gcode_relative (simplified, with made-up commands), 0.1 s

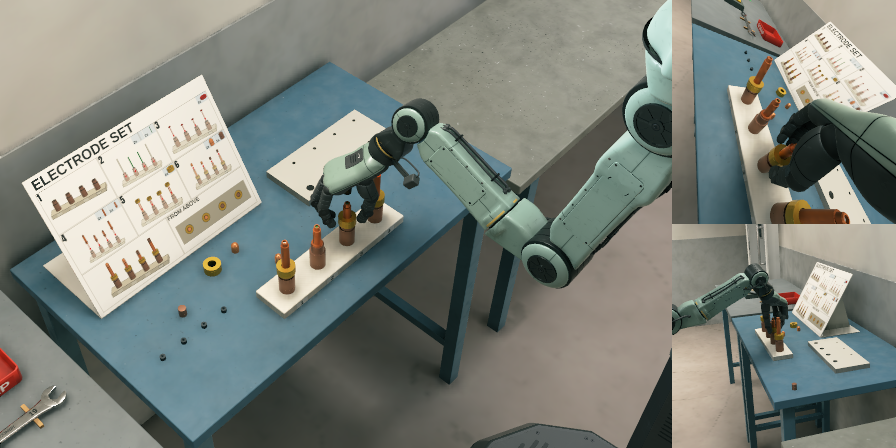R 592 77 91, 1 -1 -100, 76 65 0, 41, tips 19 26 148, 30 86 150, 8 86 149, -13 49 80. Base. Camera -164 1037 1402, 43 -52 -74, -77 -63 0

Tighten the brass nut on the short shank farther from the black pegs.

G91 G1 X0.4 Y0.5 Z0.0 A-0.2 B0.4 C8.9 S35.6
M100 (thumb) 0.5 3.0 0.0
M100 (index) 0.2 -5.5 -0.4
M100 (middle) 0.0 -2.8 0.3
